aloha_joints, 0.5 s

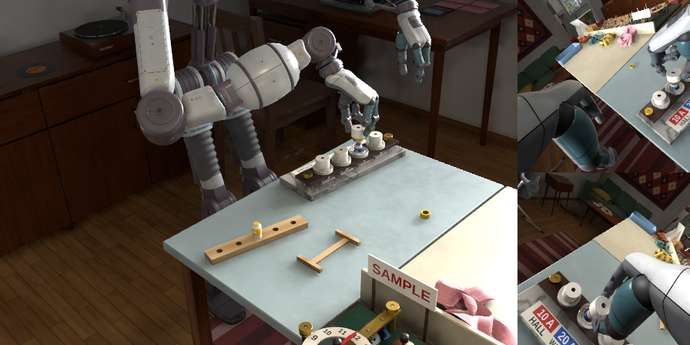R joints 46 29 -62 120 14 -88 57, 549 27 904, 0 0 -100, 98 18 0, 18, tips 22 30 153, 23 81 155, 9 55 79. L joints 60 75 -68 129 48 -52 42, 536 277 982, -1 -1 -100, -94 35 0, 32, tips 21 -21 153, 22 -94 154, 9 -54 92. Torso joints 550. Base. Camera 1504 -1176 1673, -65 57 -51, 68 73 -6
[1.052, 1.316, -1.184, 2.248, 0.836, -0.912, 0.734, 0.27, 0.021, -0.021, 0.153, 0.022, -0.094, 0.154, 0.009, -0.054, 0.092, 0.805, 0.502, -1.075, 2.100, 0.250, -1.540, 1.002, 0.15, 0.022, 0.030, 0.153, 0.023, 0.081, 0.155, 0.009, 0.055, 0.079, 0.550, 0.000, 0.000, 0.000]

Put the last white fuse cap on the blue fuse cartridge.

[1.051, 1.315, -1.185, 2.247, 0.836, -0.911, 0.734, 0.27, 0.021, -0.021, 0.153, 0.022, -0.095, 0.154, 0.009, -0.054, 0.092, 0.801, 0.504, -1.075, 2.094, 0.250, -1.528, 1.000, 0.02, 0.024, 0.045, 0.150, 0.025, 0.067, 0.152, 0.009, 0.056, 0.079, 0.551, 0.000, 0.000, 0.000]
